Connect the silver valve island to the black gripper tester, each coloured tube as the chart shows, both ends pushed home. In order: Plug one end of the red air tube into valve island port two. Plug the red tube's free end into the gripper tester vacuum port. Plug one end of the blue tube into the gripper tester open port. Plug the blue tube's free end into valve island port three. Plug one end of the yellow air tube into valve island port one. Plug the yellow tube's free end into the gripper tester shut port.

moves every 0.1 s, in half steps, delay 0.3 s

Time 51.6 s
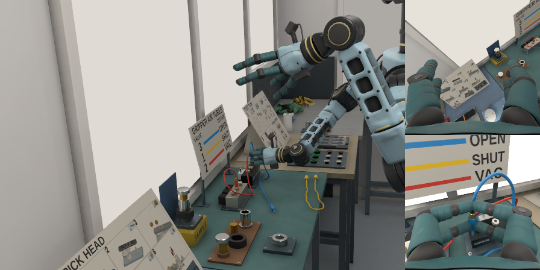C516 R539650698416512553554505584000t519495609i519507610m481510608r481490608e638595695 L532542513427548549568541561112t519566631i519434631m481434631r481566631e604584473

R495508506507494504500
hold
hold
hold
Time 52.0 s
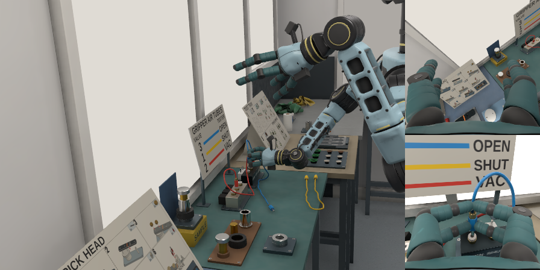C516 R537651701412505548548500588000t519495609i519507610m481510608r481490608e638596694 L532543513427548549568541561112t519566631i519434631m481434631r481566631e604584473

R502506501
R499512502
R497516500
R497516500
R499512502
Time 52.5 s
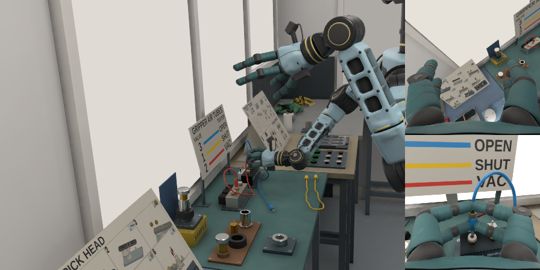C516 R536652701412504547547500588000t519495609i519507610m481510608r481490608e637597694 L532542513427548549568541561112t519566631i519434631m481434631r481566631e604584473

R500508503
R500506503
R500506503
R500506503
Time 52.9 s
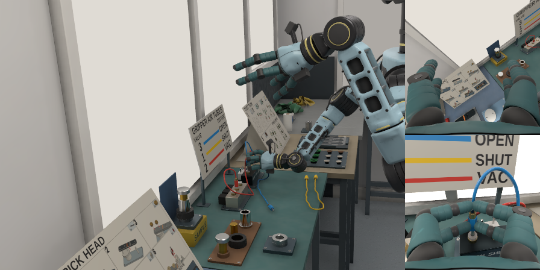C516 R536655701412504547547500588000t519495609i519507610m481510608r481490608e636598691 L532543513427548549568541561112t519566631i519434631m481434631r481566631e604584473

R502506501
R502508501
R503508503
hold
